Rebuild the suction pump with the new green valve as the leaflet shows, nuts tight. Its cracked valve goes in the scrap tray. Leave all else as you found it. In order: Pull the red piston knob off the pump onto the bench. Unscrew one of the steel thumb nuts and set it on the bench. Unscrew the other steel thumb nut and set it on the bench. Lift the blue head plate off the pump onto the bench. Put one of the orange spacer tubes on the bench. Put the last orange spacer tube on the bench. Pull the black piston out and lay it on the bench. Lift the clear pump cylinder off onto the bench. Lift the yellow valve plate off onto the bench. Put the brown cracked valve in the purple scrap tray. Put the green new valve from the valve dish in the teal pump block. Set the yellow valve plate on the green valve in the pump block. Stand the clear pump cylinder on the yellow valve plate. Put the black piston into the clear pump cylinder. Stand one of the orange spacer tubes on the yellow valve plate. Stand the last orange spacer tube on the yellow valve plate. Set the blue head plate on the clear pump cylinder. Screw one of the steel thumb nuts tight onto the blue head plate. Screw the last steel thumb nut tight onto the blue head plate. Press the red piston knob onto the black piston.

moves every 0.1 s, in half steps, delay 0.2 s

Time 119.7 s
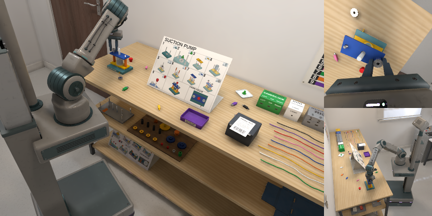C538 R436660594500600499400500507026e454575513

R502480498498504500500
R502462502498514500500
R505456519500552498500
R507468538500588498500
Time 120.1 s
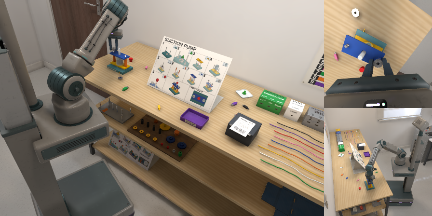C538 R436658594499600499400499508026e455575513

R508502554498594500500
R511536561498582500500
R513556563500572498500
R513556561500570498500
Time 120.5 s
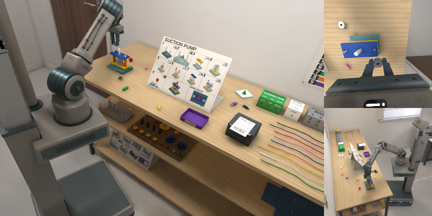C538 R438655603499600498422501562026e449576517

R512558557500578498500
R512562555500582498500
R510570545502572498500
R507574530502558498500
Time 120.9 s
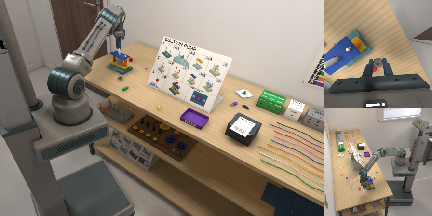C538 R441667616500600498468502595026e442592529

R505570515500540500500
R501560506500524500500
R500542500500512500500
R500524498
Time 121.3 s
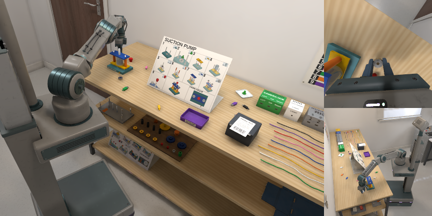C538 R442683622499600498506502600026e437607536

R500514500
R500508500
R500502500
hold
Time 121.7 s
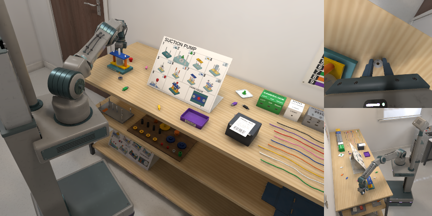C538 R442688622499600499509502600026e437611536

hold
R500502500500500500512
hold
hold
hold
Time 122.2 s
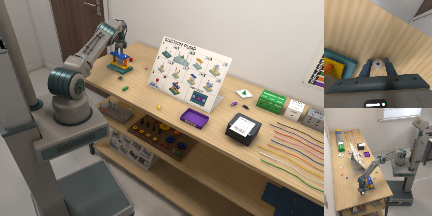C538 R442688622499600499509501600038e437611537

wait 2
R500468498
R500434498500504500500
R502404490500514500500
R502394478500524500500
R505394460500530500500
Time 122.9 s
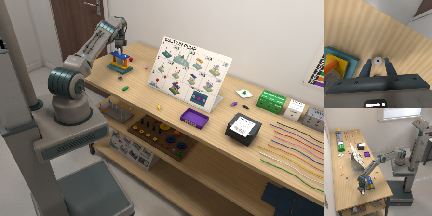C538 R442681622500600499510501599038e437607536

R507402438498534500532
R509420418498536500500
R512436405500534500500
R513452397500532500500
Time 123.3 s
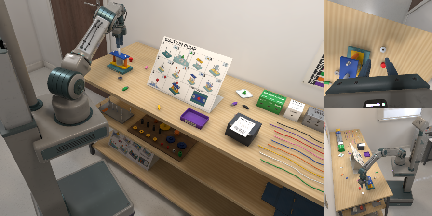C538 R443659614500600499531501595056e440587527

R512464403498528500500
R507488430498522500500
R503508460498516502500
R503514484498508502500
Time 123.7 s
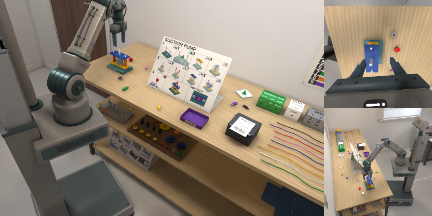C538 R445648593500600500553500585070e442564509

R501510496
R498506498500502500500
hold
hold
